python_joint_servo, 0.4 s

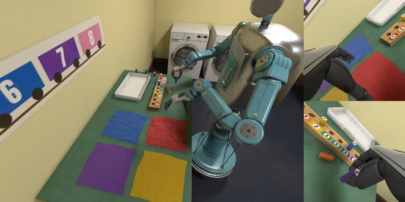R joints 14 44 -35 115 16 -67 47, 431 -249 100, 0 0 -100, 100 0 0, 15, tips 15 33 125, 21 63 125, 4 63 125. L joints 22 54 -38 133 25 -82 55, 402 242 193, 0 0 -100, -100 0 0, 96, tips 15 12 123, 21 -106 124, 4 -106 125. Torso joints 397. Base. Camera 421 899 818, 15 -74 -66, -98 -20 1
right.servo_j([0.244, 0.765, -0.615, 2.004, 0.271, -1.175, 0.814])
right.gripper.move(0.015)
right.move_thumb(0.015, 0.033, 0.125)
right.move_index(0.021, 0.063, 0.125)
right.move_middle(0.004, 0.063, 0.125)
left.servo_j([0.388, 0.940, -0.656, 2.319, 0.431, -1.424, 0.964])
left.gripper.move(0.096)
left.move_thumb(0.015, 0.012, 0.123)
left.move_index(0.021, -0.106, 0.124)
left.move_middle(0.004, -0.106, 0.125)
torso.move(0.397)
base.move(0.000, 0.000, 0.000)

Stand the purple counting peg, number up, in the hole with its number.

right.servo_j([0.421, 0.688, -0.625, 1.772, 0.370, -1.132, 0.686])
right.gripper.move(0.000)
right.move_thumb(0.015, 0.040, 0.123)
right.move_index(0.020, 0.058, 0.124)
right.move_middle(0.004, 0.060, 0.124)
left.servo_j([0.388, 0.941, -0.655, 2.319, 0.431, -1.423, 0.964])
